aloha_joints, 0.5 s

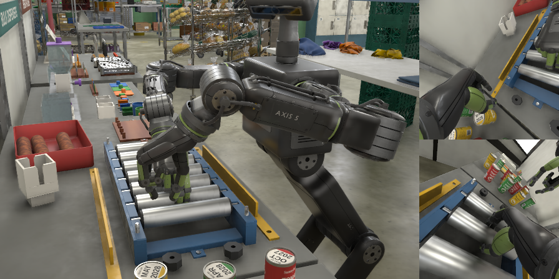R joints 94 -5 -95 76 104 -46 -14, 405 232 995, -1 6 -100, -1 100 6, 40, tips 15 16 124, 24 71 125, 7 71 124, -10 43 56, -22 42 51. L joints 118 78 -100 86 108 -72 -21, 482 443 1114, 0 0 -100, -87 49 -1, 10, tips 15 -29 124, 15 -64 125, 6 -44 74, -10 -41 66, -22 -39 60. Torso joints 425. Base. Camera 623 1147 1457, -29 -90 -32, -95 31 0
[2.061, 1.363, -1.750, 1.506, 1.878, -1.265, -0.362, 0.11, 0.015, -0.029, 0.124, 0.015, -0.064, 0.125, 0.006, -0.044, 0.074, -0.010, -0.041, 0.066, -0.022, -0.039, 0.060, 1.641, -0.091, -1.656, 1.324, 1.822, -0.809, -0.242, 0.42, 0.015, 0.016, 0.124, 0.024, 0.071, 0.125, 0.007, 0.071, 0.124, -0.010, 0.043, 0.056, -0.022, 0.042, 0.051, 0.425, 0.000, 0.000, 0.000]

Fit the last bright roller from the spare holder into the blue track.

[2.068, 1.365, -1.759, 1.512, 1.878, -1.261, -0.360, 0.10, 0.015, -0.029, 0.124, 0.015, -0.065, 0.125, 0.006, -0.044, 0.074, -0.010, -0.041, 0.065, -0.021, -0.039, 0.060, 1.667, -0.088, -1.559, 1.316, 1.815, -0.909, -0.229, 0.51, 0.016, 0.012, 0.125, 0.025, 0.077, 0.125, 0.007, 0.077, 0.125, -0.010, 0.042, 0.057, -0.022, 0.042, 0.052, 0.427, 0.000, 0.000, 0.000]
